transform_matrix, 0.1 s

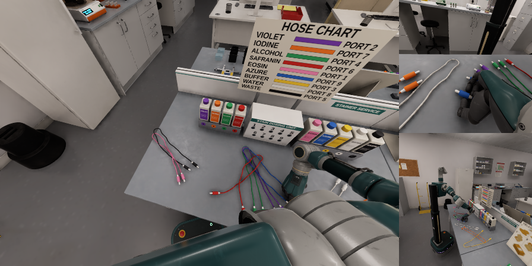R 115 -472 816, -38 -25 -89, -51 86 -2, 11, tips 18 29 106, 18 65 107, 6 44 74, -10 40 66, -22 39 60. Base. Head -15 56. Camera 119 -24 1513, 54 -14 -83, -26 -97 0
matrix: -0.768 -0.512 -0.384 0.115 -0.450 0.859 -0.245 -0.472 0.455 -0.016 -0.890 0.816; gripper: 0.011; thumb: 0.018 0.029 0.106; index: 0.018 0.065 0.107; middle: 0.006 0.044 0.074; ring: -0.010 0.040 0.066; little: -0.022 0.039 0.060
base: 0.000 0.000 0.000
head: -0.262 0.978

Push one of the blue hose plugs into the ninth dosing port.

matrix: -0.769 -0.511 -0.384 0.114 -0.449 0.859 -0.246 -0.472 0.455 -0.017 -0.890 0.813; gripper: 0.013; thumb: 0.017 0.028 0.106; index: 0.017 0.068 0.109; middle: 0.006 0.043 0.073; little: -0.021 0.039 0.060
